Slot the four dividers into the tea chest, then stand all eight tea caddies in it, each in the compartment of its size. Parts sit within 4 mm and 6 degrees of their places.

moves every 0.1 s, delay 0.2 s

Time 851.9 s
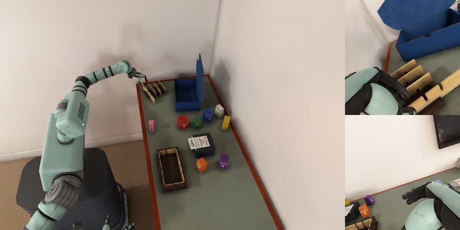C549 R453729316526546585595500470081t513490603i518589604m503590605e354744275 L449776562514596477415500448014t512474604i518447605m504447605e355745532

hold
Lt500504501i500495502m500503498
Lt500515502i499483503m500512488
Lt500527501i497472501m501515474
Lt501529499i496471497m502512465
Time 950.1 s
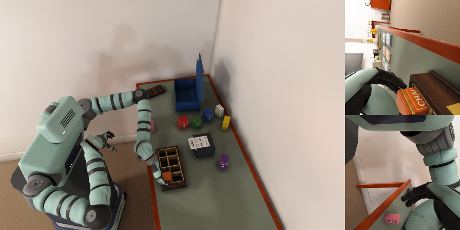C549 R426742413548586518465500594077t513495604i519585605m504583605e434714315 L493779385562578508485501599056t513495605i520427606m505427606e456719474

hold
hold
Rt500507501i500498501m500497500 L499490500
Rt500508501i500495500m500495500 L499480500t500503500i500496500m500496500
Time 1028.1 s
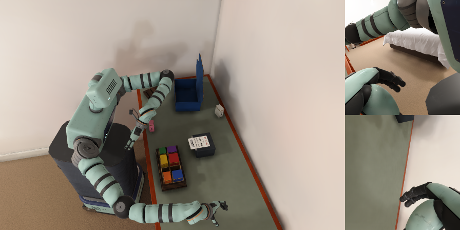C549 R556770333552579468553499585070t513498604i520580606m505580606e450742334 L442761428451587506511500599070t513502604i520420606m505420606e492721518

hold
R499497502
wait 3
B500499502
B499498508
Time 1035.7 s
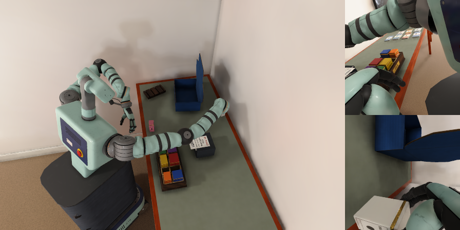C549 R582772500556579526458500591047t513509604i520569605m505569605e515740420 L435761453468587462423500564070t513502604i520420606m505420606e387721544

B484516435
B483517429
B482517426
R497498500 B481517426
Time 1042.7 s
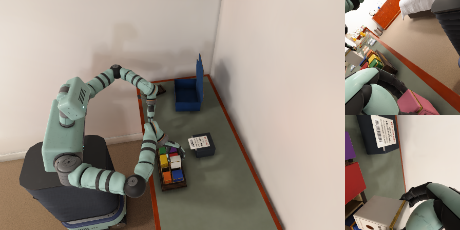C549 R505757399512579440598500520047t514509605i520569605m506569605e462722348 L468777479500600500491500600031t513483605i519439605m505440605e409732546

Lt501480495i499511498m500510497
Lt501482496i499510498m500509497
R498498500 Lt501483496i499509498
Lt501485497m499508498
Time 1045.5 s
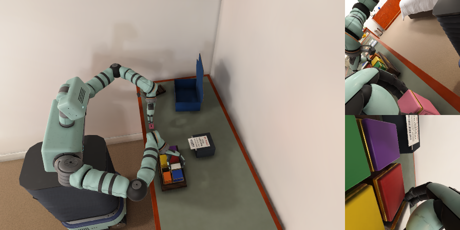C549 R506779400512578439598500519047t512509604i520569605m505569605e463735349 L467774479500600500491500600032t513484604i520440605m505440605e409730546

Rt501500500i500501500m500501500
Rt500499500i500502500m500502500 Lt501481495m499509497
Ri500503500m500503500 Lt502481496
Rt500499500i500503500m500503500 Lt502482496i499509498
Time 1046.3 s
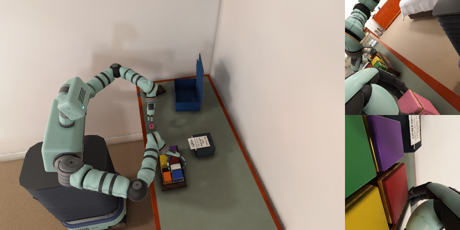C549 R506780400512578439598499518058t512504604i520574605m505574606e462736349 L468774479500600500491500600032t513485605i520440606m505440605e409730546

Rt500501500
hold
Lt502479495i499511497m500510497
hold
hold
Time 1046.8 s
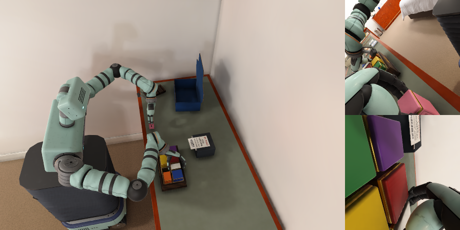C549 R506780400512578439598499518061t513502604i520576605m505576606e462736349 L467774479500600500491500600032t512484604i520440606m505440605e409730546

R498491500 L499492497500498500500
R498484500 L500488495500495500500
R499487499 L500491496t502478495e503504498
Lt502478494e503516498
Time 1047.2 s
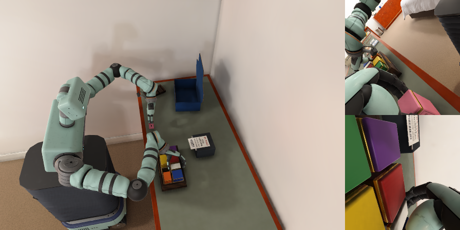C549 R506778400512578439598499518061t513502604i520576605m505576606e463735349 L468772479500600500489500599032t512485604i520440605m505440605e409730546

Le503522497
R499494500t500505500i500496500m500496500 L500494498500498500500t502478495e503520496
R499480500501501501500t500510500i500490500m500491500 L501480492500491499500e504507496
R498466496502501502500t500505500i500498500m500498499 L502468487500485499500
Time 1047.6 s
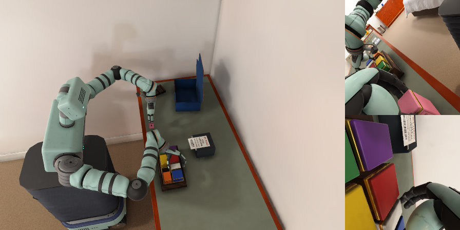C549 R506776400512578439598499518061t513502604i520576605m505576606e463734349 L468771478500600500486500599032t513484604i520440605m505440605e410734545

R497458487502501503500t499500500i500499500m500499500 L503462483500483500500
R496457478503501504500t500503500i500496500m500496500 L504462480500482500500t502480495i499510498
R495462468503502504500t500509500m500494500 L506466476500481500500
R495466461503502504500t500501500i500499500m500499500 L507470471499481499500
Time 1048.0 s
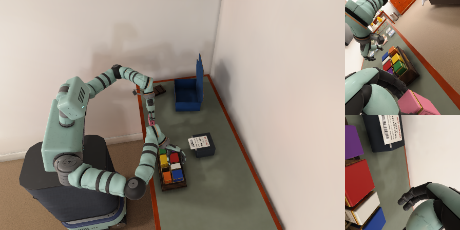C549 R506761396508580441598502517051t513508604i520571605m505572605e462726346 L470757472500600500465500594032t512484605i520440605m505440605e412731544

R494468458504502505500t500501500i500499500m500499500 L508476466499482499500
R494470457504502505500t500510498i499493499m500494498 L509482464500482500500
R494471456503502504500t500500499i500499500m500499500 L510487462500481500500
R494472456503501504500t500499500i500501500m501500500 L511491461500481499500
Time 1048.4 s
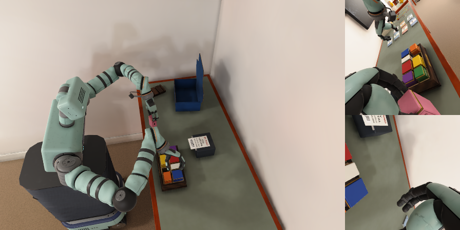C549 R503747379501584446599508515042t513512604i520567605m505567605e455717332 L474746459500600500439500580032t513484605i520440606m505440605e419722538

R494472457503501505500i500502500m500502501e479496475 L511493461500482499500
R493472457503502505500 L510496461500482499500
R494473458503502504500 L511498461499481499500
R494475463502502503500 L511498461499481499500
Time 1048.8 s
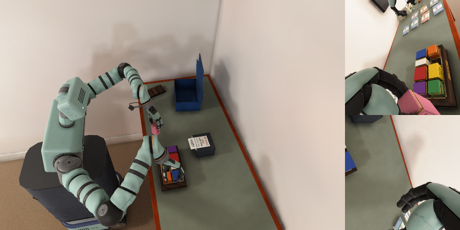C549 R501735360494587451598514514040t513514604i520565605m505566605e444712318 L479743441500600501420500559032t513484605i520440606m505440605e429713524

R495482474501501502500 L510499461500482499500
R497489485501501502500 L510499461500482499500
L511500461500481500500
R499497500 L511500461500481500500
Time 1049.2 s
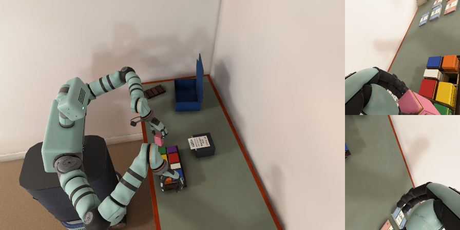C549 R499727345489588454598518513040t513513604i520565605m505566605e436709311 L484742424501600501406501534032t513484605i520440606m505440605e437706505

L511499461500481499500
R498498501 L510502464500481499500
L508511469500482499500
L506521477500483499500e498519457
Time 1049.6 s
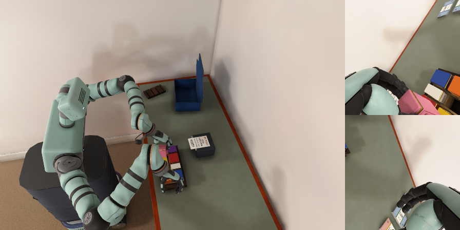C549 R499726344488588454597519512040t513513604i520565605m505566605e435709311 L490743406501600502400501506032t513484605i520440606m505440605e439701480

L503527489499486500500e502526473
L500526498499491500500e504525489
L498517502e504517496
L498509502500499500500
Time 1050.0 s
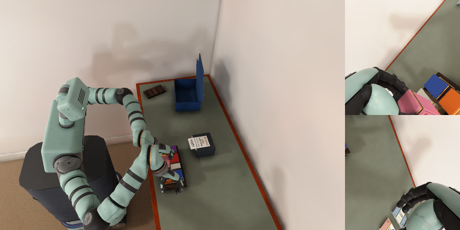C549 R499726344488588454597519512040t513513604i520565605m505566605e435709311 L493752397501600502402501482032t513484605i520440606m505440605e438706462

L498502501
hold
hold
hold
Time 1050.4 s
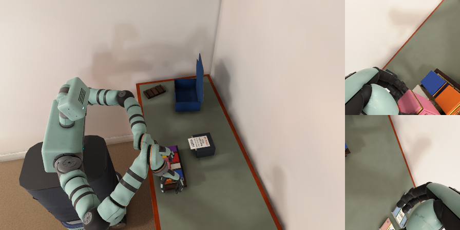C549 R499726344488588454597519512040t513513604i520565605m505566605e435709311 L492756397501600502402501480032t513484605i520440606m505440605e439711461

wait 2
R498497502 L498498502
L498498503
R499498502
hold
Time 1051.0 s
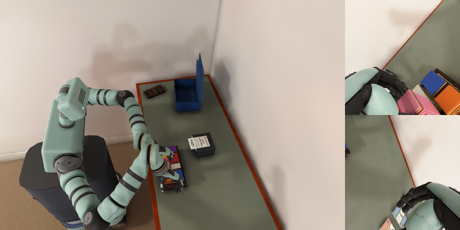C549 R499726345488588454597519512040t513513604i520565605m505566605e435709311 L492756398501600502402501480032t513484605i520440606m505440605e439710462

hold
hold
L497500501501501498500
L496503501
L497509501
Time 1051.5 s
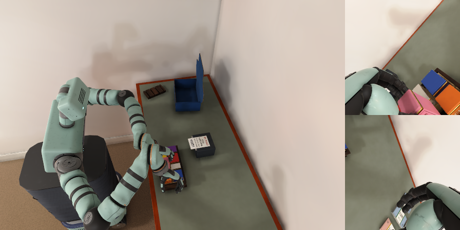C549 R499726345488588454597519512040t513513604i520565605m505566605e435709311 L492757398501600502402501480032t513484605i520440606m505440605e439710462

L498515501
L499516501
L499514501500500499500
L498510501
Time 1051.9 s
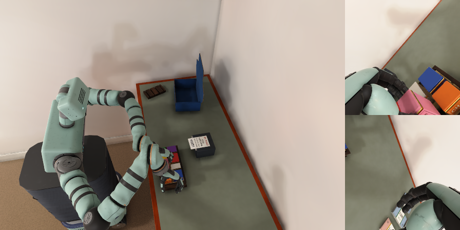C549 R499726345488588454597519512040t513513604i520565605m505566605e435709311 L492761398502600503402503481032t513484605i520440606m505440605e440713463

L499506501
L499505501
L499504501
L499502501
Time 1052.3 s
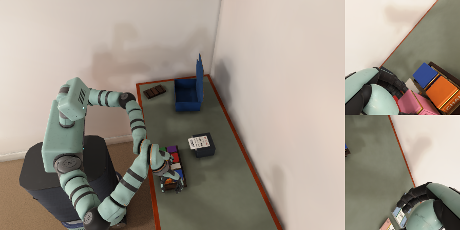C549 R499726345488588454597519512040t513513604i520565605m505566605e435709311 L492767398503600503402503481032t513484605i520440606m505440605e440716463

hold
L498498501
hold
hold
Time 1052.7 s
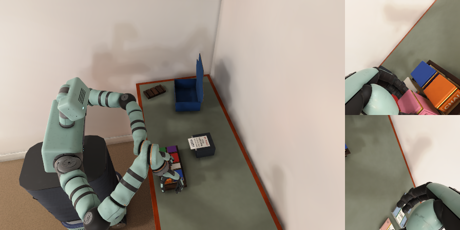C549 R499726345488588454597519512040t513513604i520565605m505566605e435709311 L492769398503600503402503481032t513484605i520440606m505440605e441717462

hold
L499499501
L499501501
L498503501
L498503501
L498503501
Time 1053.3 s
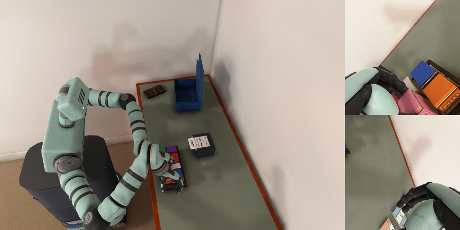C549 R499726345488588454597519512040t513513604i520565605m505566605e435709311 L492769398503600503402503481032t513484605i520440606m505440605e441717463

L499503501
L499503501
L498503501
L498503501
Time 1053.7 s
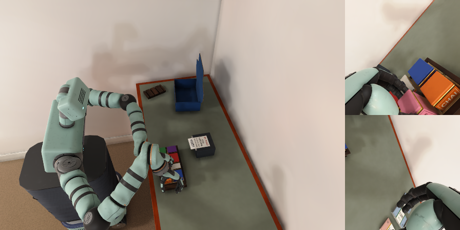C549 R499726345488588454597519512040t513513604i520565605m505566605e435709311 L492772398503600503402503481032t513484605i520440606m505440605e441718463

L499503501
L499503501500499500500
L499503501
L499503501
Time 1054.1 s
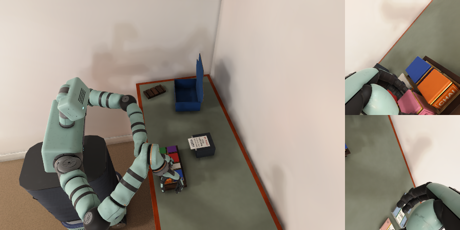C549 R499726345488588454597519512040t513513604i520565605m505566605e435709311 L492774398503600503402503481032t513484605i520440606m505440605e441720462

L498503501
L498503501
L499503501
L499503501
